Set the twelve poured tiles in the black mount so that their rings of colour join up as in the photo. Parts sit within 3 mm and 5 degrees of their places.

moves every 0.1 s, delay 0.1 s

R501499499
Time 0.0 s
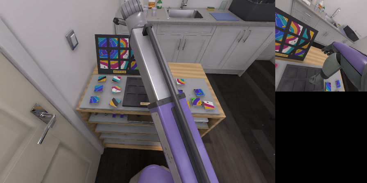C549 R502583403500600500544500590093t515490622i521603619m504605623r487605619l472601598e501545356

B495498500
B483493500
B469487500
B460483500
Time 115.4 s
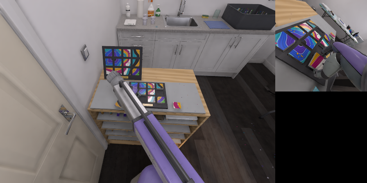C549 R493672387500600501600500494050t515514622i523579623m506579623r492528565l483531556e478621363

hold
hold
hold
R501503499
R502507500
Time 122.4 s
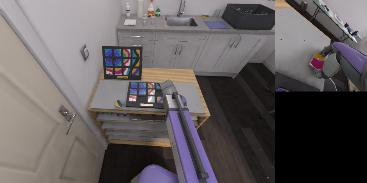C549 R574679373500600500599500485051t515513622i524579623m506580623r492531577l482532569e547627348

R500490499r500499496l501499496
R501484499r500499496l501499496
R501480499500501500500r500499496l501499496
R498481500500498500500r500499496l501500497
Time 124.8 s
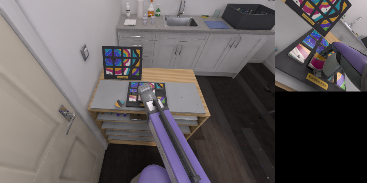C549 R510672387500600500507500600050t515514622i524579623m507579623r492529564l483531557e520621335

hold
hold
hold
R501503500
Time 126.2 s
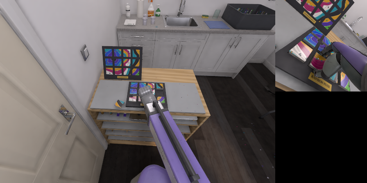C549 R510677387500600500506500600050t515514622i524579623m507579623r492529565l483531557e520625335

Rt500499500r499500500l499500500
Rr499500500l500500501
Rt500498500i499500500m500500499r500500501l501500501
Ri500501500m500501500r501500500l501500500
Rt500495500i500503500m500503500
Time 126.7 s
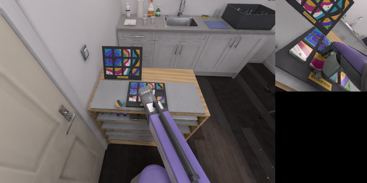C549 R511677387500600500506500600053t515513622i524581623m507581623r492529565l483531557e520625334

Rr500500499
Rt499495500
Rt499496500
hold
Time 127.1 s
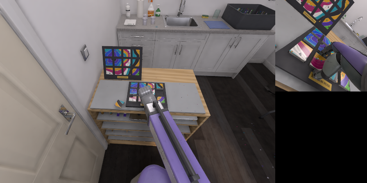C549 R511677387500600500506500600059t515510622i524584623m507584623r492529565l483531556e520625334

R501499499
R501496498
R501492497
R500487497t500502500r500500503l500499504
R500484498t500503500l500500504
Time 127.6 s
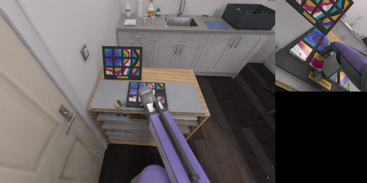C549 R511676386500600500506500600061t515507622i524584623m507584623r492529565l483531556e520624334

R498485498r499501509l500501507
R496490497500501500500l500501505
R485494496500503500500l500501509
R470496493500507500500r500502505l500501508
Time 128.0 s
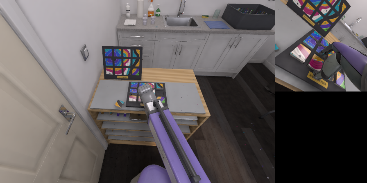C549 R510671385500600501507499600059t515510622i524584623m507584623r491529573l483531563e519620333

R452497490499511500500r500501503l500501505
R440497487500514500500r500501502
R436498486500515500500l500500502
R437500486500514500500
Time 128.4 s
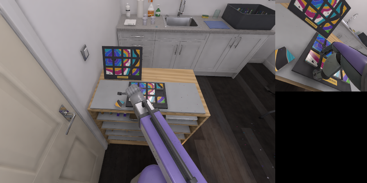C549 R490669382500600500522500597058t515510622i524584623m507584623r491531578l482532569e496619331

R447503488500512500500
R460505491500509500500
R474506494500506501500
R486507497499503501500
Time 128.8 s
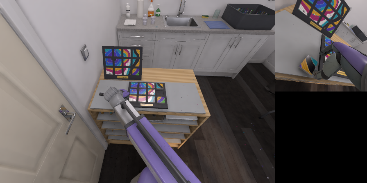C549 R472671378501600501536499593058t515510622i524584623m507584623r491531579l482532570e481620330

R494507498
R499505499
R501502499500500500500
hold
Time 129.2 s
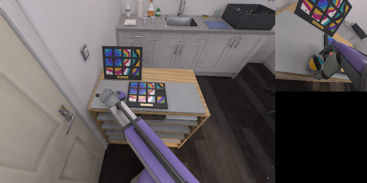C549 R468673377500600500539500592058t515510622i524584623m507584623r491531579l482532570e477622330

R501500500
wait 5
R501499500
hold
hold
R501504500t500499500i500502500m499502500
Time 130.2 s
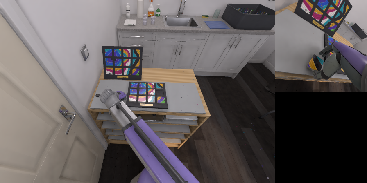C549 R468674377500600500539500592058t515510622i524584623m507584623r491531579l482532570e477622330

R501508500
R501511500
R501510500m500501500
R501508499
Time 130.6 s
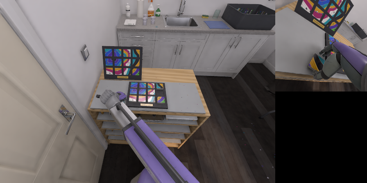C549 R468677377500600500539500592061t515510622i524586623m506586623r491531579l482532570e477625330

R501505499
hold
hold
hold
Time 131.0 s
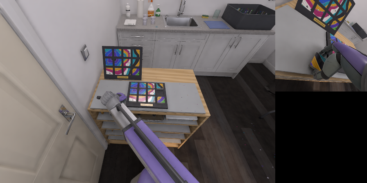C549 R468679377500600500539500592061t515509622i524586623m506586623r491531579l482532570e477627330

Rt500503500i500495500m500497500
Rt500504500i500494500m500495500
Ri500494500
Rt500503500i500494500m500495500
Rt500501500i500499500m500495500
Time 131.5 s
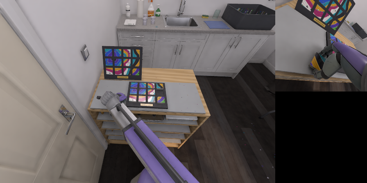C549 R468679377500600500539500592053t515512622i524581623m506582623r491531579l482532570e477627330

Rt500498500m500495500
Rt501502500i500498500m500499500
Rt501509499i499495500m500497499r500499497l500500498
Rt501516498i499492500m500495499r500499496l501499496
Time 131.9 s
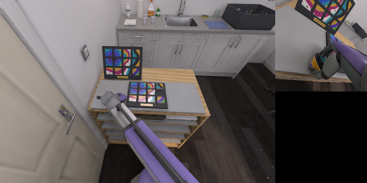C549 R468679377500600500539500592052t515512622i524579623m506579623r491531579l482532570e477627330

Rt501516498i499492500m500493499r500499496l502499496
R501496500t501516497i499490499m500492498r500499496l502500496
R501490500r500499496l502500496
R501483500r500499496l501499496
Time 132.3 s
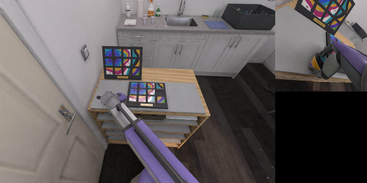C549 R468678377500600500539500592050t515514622i523579623m506579623r492530574l483531565e477627330

R501479499t500515497r500499496l501499496
R504480500500498500500r500499496l500499496
R511486503500493500500
R525492508500483500500r500499496l500500498
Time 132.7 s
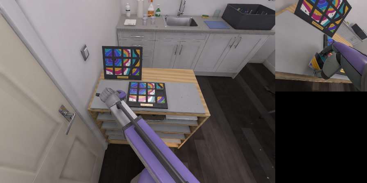C549 R469671377500600500537500593050t515514622i523579623m506579623r492529570l484530560e477621330

R542496513500471500500
R556498517500462501500r500500496l500501499
R563499519501458501500
R564498520501457501500
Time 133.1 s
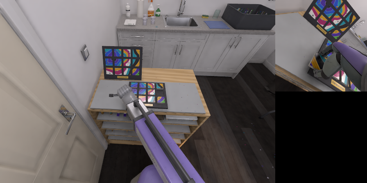C549 R485670383500600499498501600050t514514622i523579623m506579623r492528567l483530557e497619332

R564498520501457500500r500500497l500501500
R564499520501456500500
R563499520501456501500
R563499520500456501500
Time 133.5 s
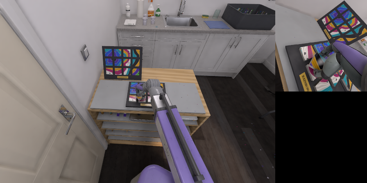C549 R510670390501600500443500582050t514514622i523579623m506579623r492528565l483531556e529619342

R563499520500457500500
R561499519500458500500
R557500518500461500500
R548501515499467500500
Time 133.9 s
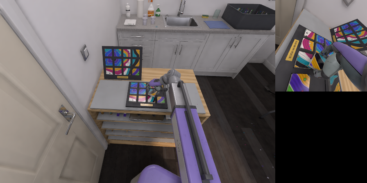C549 R533670398500600501408499539050t514514622i523579623m506579623r492528565l483531556e556620362

R536503511499475500500
R524503506499483499500
R513504503499490499500
R506503501
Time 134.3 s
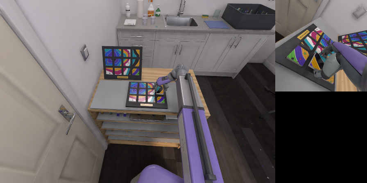C549 R546671402500600501400499508050t514514622i523579623m506579623r492528565l483531556e570621377

R503502499
R501501499
hold
R500499499
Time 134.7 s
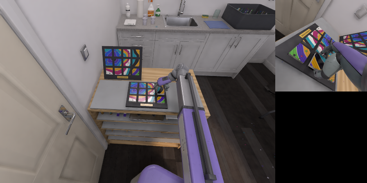C549 R547673402500600500400500507050t514514622i523579623m506579623r492528565l483531556e571622379

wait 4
R500499498
hold
hold
hold
R500502499
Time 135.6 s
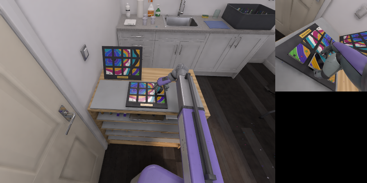C549 R546673402500600500400500507050t514514622i523579623m506579623r492528565l483531556e571622379

R500506499
R500508500
R500507499
R500505499
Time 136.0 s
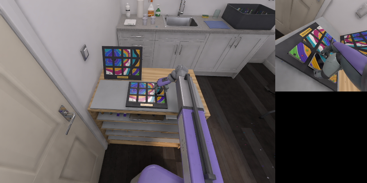C549 R546675402500600500400500507050t514514622i523579623m506579623r492528565l483531556e571624379

R500503499
R501501499
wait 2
R501499499t500507499i500495500m500496500
R502499499t500499500i500499500m500499500r500501500
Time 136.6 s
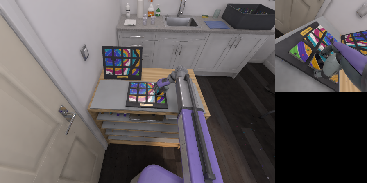C549 R546677402500600500400500507049t514514622i523579623m506579623r492528565l483531556e571625379

Ri500501500m500501500r499500500
Rt500499500r500499500
Rt500499500m500501500r500500499
Rt500498500i500501500r500500499
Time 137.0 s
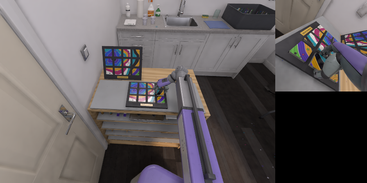C549 R547677402500600500400500507053t514513622i524581623m506581623r492528565l483531557e571625379

Rt500496500i500503500m500503500
Rt500496500m500502500
Rt500496500
hold
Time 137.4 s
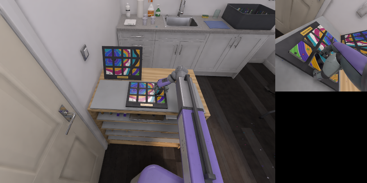C549 R547677402500600500400500507059t514509622i524584623m506583623r492528565l483531557e571625379

hold
R501498499i500499500
R502495499t501500500
R502491499t501501500i500501500r500500501l500500501
R502487499t500502500i500501500r500501505l500499505
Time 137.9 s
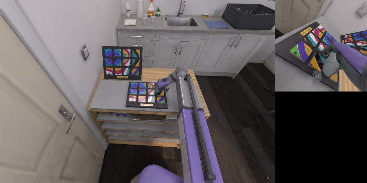C549 R547676402500600500400500507060t515508622i524583623m506584623r492528565l483531557e571625379

R502484498t500502500m500501500r500501506l500500504
R504483498500502500500t500502500l500500506
R507484497500504500500r500501503l500500506
R516482496500510500500r500501503l500500506
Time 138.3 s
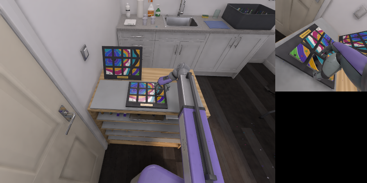C549 R548670402500600500400500508058t515510622i524584623m506584623r492529571l483531562e572620379

R528477493500519500500r500501503l500500505
R540470490500527500500r499501503l500500504
R546463488501531500500r499501503l500501502
R544463489501530500500l500501502
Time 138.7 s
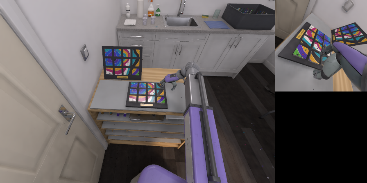C549 R560661399500600500406500535058t515511622i524584623m506584623r491531576l482531568e580613371

R537467490500525500500l500501502
R526477493500517500500r500500501l500501502
R515486496500509500500l500501502
R506493498500504500500
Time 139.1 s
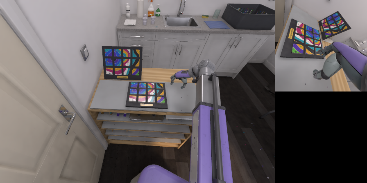C549 R572650396500600500421500561058t515511622i524584623m506584623r491531578l482532570e589603359

R502497499
hold
hold
hold
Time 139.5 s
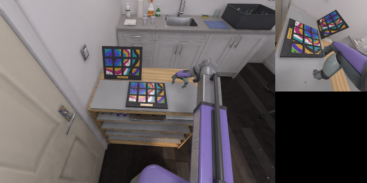C549 R573649396500600500422500563058t515511622i524584623m506584623r491531579l482532570e590602358

hold
hold
hold
hold
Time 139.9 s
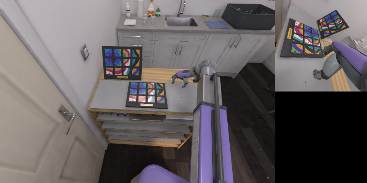C549 R573649396500600500422500563058t515511622i524584623m506584623r491531579l482532570e590602358

hold
hold
hold
hold
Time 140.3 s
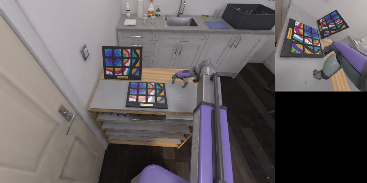C549 R573649396500600500422500563058t515511622i524584623m506584623r491531579l482532570e590602358

done
